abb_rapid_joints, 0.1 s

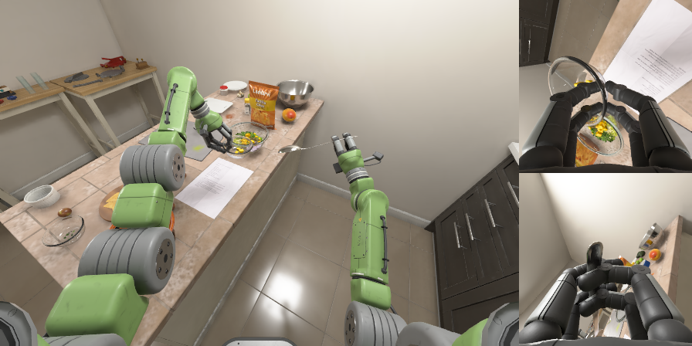R joints 18 -27 81 49 112 -31 65, 688 -273 267, 94 17 29, 34 -40 -85, 0, tips 19 15 127, 18 -16 94, -18 -21 97, -18 8 126. L joints 3 70 25 12 73 -134 -34, 712 131 194, 1 -37 -93, -4 93 -37, 0, tips 19 5 146, 18 -11 145, -18 -10 145, -18 5 146. Torso joints 708. Base. Head 0 45. Camera 118 -2 647, 71 0 -71, 0 -100 0
T_ROB_R: MoveAbsJ [17.5,-27.3,80.9,49.0,111.5,-31.3,65.0], vmax, fine, tool0;
T_ROB_R: g_MoveTo 0.0;
T_ROB_R: Set_thumb [18.6,14.9,126.5];
T_ROB_R: Set_index [18.4,-16.0,94.4];
T_ROB_R: Set_middle [-18.4,-21.1,96.6];
T_ROB_R: Set_ring [-18.4,8.1,125.6];
T_ROB_L: MoveAbsJ [2.6,69.5,25.2,12.4,72.8,-134.2,-34.0], vmax, fine, tool0;
T_ROB_L: g_MoveTo 0.0;
T_ROB_L: Set_thumb [18.8,5.2,145.5];
T_ROB_L: Set_index [18.4,-10.7,145.3];
T_ROB_L: Set_middle [-18.4,-9.6,145.3];
T_ROB_L: Set_ring [-18.4,4.5,145.6];
Set_torso [707.6];
Set_base [0.0,0.0,0.0];
Set_head [0.0,44.7];

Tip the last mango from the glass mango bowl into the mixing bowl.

T_ROB_R: MoveAbsJ [17.5,-27.7,81.2,49.3,111.4,-31.2,65.1], vmax, fine, tool0;
T_ROB_R: Set_thumb [18.4,28.6,110.8];
T_ROB_R: Set_index [18.4,-23.1,93.9];
T_ROB_R: Set_middle [-18.4,-22.6,98.1];
T_ROB_R: Set_ring [-18.4,18.5,117.1];
T_ROB_L: MoveAbsJ [2.8,69.1,26.0,12.2,73.2,-134.5,-33.8], vmax, fine, tool0;
T_ROB_L: Set_thumb [17.6,-5.9,140.2];
T_ROB_L: Set_index [18.4,8.2,136.2];
T_ROB_L: Set_middle [-18.4,15.1,130.4];
T_ROB_L: Set_ring [-18.4,-15.6,134.6];
Set_base [40.3,-26.5,2.4];
